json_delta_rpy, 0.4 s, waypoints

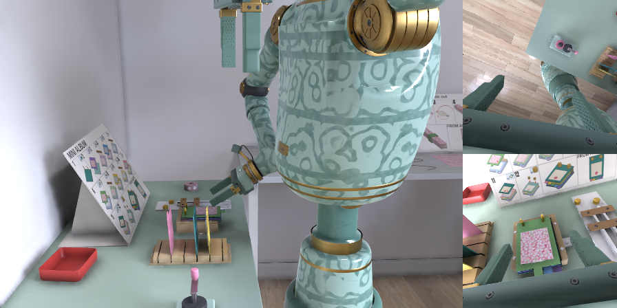R 247 -301 868, 83 -17 -54, -20 -98 0, 92. L 332 318 1292, 0 0 -100, 0 -100 0, 110. Base. Camera 495 935 1321, -23 -94 -25, -97 24 -1

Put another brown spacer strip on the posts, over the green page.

{"right": {"position": {"x": 15.7, "y": -84.3, "z": 5.2}, "rotation": {"roll": 6.0, "pitch": 27.3, "yaw": 1.4}}, "base": {"forward": 0.0, "left": -0.1, "turn_left": 0.0}}
